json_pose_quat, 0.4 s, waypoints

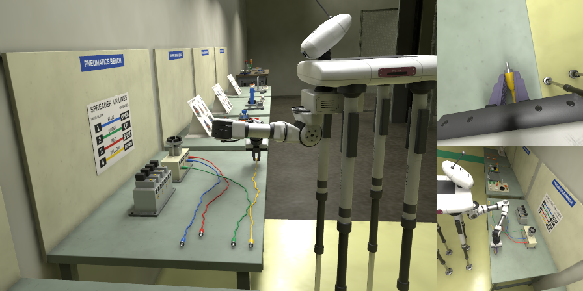R 415 -371 833, -4 -43 -90, -99 13 -1, 15. Base. Camera 622 1487 1420, 0 -97 -26, -100 2 -5
{"arm": {"position": [0.415, -0.371, 0.833], "rotation": [0.162, 0.643, -0.733, 0.151], "gripper": 0.015}, "base": [0.000, 0.000, 0.000]}

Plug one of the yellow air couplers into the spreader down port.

{"arm": {"position": [0.473, -0.342, 0.889], "rotation": [0.138, 0.746, -0.629, 0.172], "gripper": 0.000}}
